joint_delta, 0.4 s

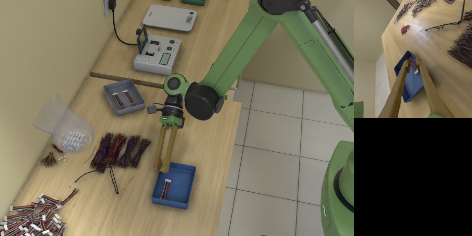R joints 18 46 158 56 105 -62, 649 19 57, -1 84 -55, 78 -34 -53, 16. Torso joints 189. Camera 427 957 1189, 14 -71 -69, -97 -22 3

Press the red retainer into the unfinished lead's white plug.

R503499502512506677498
